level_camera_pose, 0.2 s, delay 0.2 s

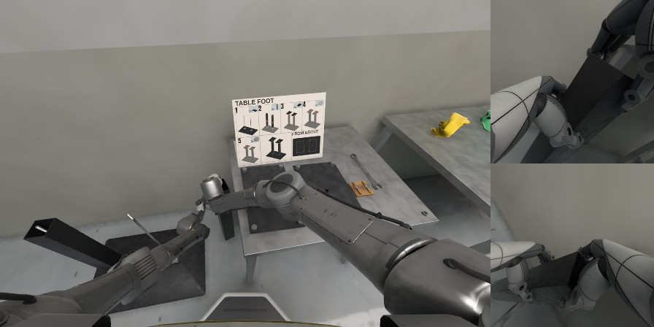R -131 789 522, 31 94 15, -46 0 89, 70, tips 12 8 134, 25 94 136, 6 94 135, -11 95 132. L -141 880 517, 80 43 42, 46 0 -89, 70, tips 11 -7 134, 25 -93 136, 6 -94 135, -11 -94 132. Base. Head 0 48. Camera 1402, 0 75 67, 100 0 0
R467697381531594515454500589070t500500500i500500500m500500500r500500500 L465720379580543542546500411070t500500500i500500500m500500500r500500500 B500500500 E500500

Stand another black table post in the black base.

R466691379531594516454500589055t502537494i499479498m500488498r500495500 L464713378580543542546500411055t502462494i499522498m500513498r500505499 E499500
